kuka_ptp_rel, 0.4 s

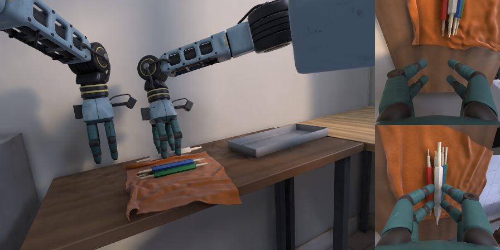R joints 80 -23 -98 24 -77 88 55, 473 108 53, -27 4 -96, -95 15 27, 9, tips 19 -11 131, 19 14 132, -19 13 131, -19 -13 131. L joints 99 47 -115 89 -83 72 -149, 519 256 77, 0 0 -100, -99 16 0, 37, tips 19 26 131, 19 -26 131, -19 -26 131, -19 26 131. Torso joints 641. Base. Camera -17 326 216, 85 -49 -18, -51 -85 -11

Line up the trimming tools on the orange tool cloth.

R: PTP_REL {A1 0.86, A2 6.67, A3 -2.69, A4 15.25, A5 -3.54, A6 -6.38, A7 7.65}
R: GRIP(0.0)
L: GRIP(37.0)
